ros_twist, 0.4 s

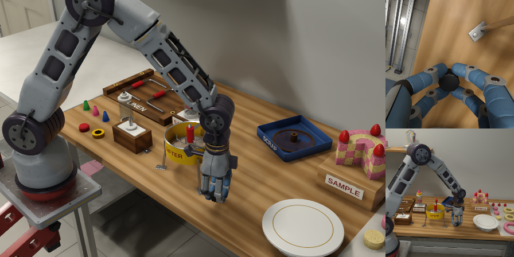R 563 -422 51, 0 1 -100, 92 39 1, 5, tips 19 -10 146, 18 11 146, -18 8 145, -18 -8 145. Camera -123 -1047 853, 59 61 -54, 71 -71 -2

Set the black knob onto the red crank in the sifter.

twist: {linear: {x: 0.033, y: 0.078, z: 0.185}, angular: {x: 0.00, y: 0.00, z: 1.36}}
gripper: {position: 0.000}
thumb: {thumb_x: 0.000, thumb_y: 0.000, thumb_z: 0.000}
index: {index_x: 0.000, index_y: -0.002, index_z: -0.001}
middle: {middle_x: 0.000, middle_y: 0.000, middle_z: 0.000}
ring: {ring_x: 0.000, ring_y: 0.000, ring_z: 0.000}
